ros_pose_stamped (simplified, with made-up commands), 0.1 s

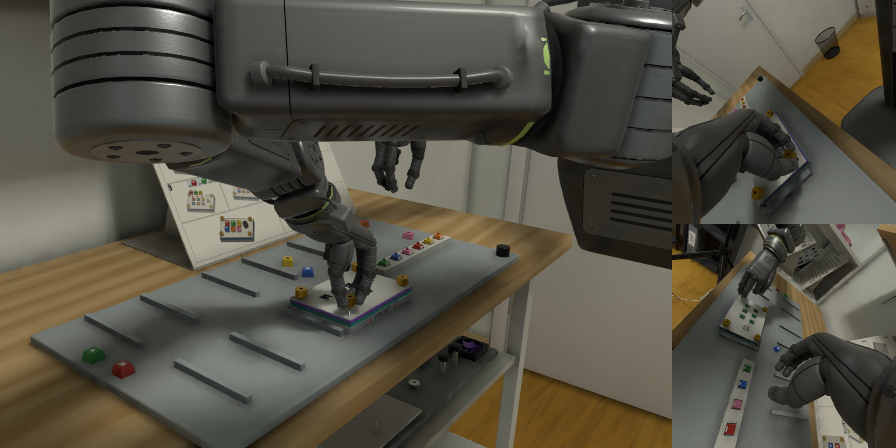R 442 -128 139, 0 0 -100, 35 94 0, 21, tips 12 22 105, 20 56 105, 5 56 105, -8 34 56, -18 33 50. L 355 117 58, 0 0 -100, 9 100 0, 8, tips 13 -28 105, 20 -48 105, 5 -47 105, -9 -36 47, -18 -35 43. Base. Camera -41 673 361, 58 -76 -30, -79 -61 3
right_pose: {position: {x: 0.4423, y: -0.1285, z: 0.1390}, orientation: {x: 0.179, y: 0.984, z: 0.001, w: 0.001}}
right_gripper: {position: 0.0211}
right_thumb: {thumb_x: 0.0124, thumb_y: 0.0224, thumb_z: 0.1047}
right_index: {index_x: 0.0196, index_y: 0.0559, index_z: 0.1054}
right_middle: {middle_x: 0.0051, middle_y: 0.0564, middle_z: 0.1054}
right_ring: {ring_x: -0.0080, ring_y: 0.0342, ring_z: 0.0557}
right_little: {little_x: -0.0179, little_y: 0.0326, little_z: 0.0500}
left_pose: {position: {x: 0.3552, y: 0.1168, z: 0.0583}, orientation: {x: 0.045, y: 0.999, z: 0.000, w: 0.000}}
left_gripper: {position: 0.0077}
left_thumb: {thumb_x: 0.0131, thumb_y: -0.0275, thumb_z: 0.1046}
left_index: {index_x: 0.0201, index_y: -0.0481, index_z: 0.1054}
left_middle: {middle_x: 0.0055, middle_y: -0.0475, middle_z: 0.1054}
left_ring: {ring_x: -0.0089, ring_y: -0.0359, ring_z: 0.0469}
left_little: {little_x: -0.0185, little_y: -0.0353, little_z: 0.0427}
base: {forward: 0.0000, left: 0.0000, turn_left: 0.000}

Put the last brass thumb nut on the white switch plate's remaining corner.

right_pose: {position: {x: 0.4424, y: -0.1283, z: 0.1389}, orientation: {x: 0.179, y: 0.984, z: 0.001, w: 0.001}}
right_gripper: {position: 0.0209}
right_thumb: {thumb_x: 0.0122, thumb_y: 0.0219, thumb_z: 0.1048}
right_index: {index_x: 0.0196, index_y: 0.0560, index_z: 0.1054}
right_middle: {middle_x: 0.0050, middle_y: 0.0563, middle_z: 0.1054}
right_little: {little_x: -0.0176, little_y: 0.0326, little_z: 0.0501}
left_pose: {position: {x: 0.3551, y: 0.1172, z: 0.0562}, orientation: {x: 0.045, y: 0.999, z: 0.000, w: 0.000}}
left_gripper: {position: 0.0000}
left_thumb: {thumb_x: 0.0140, thumb_y: -0.0383, thumb_z: 0.1017}
left_index: {index_x: 0.0189, index_y: -0.0426, index_z: 0.1036}
left_middle: {middle_x: 0.0051, middle_y: -0.0420, middle_z: 0.1028}
left_ring: {ring_x: -0.0090, ring_y: -0.0360, ring_z: 0.0466}
left_little: {little_x: -0.0181, little_y: -0.0353, little_z: 0.0428}
base: {forward: 0.0001, left: 0.0001, turn_left: 0.000}
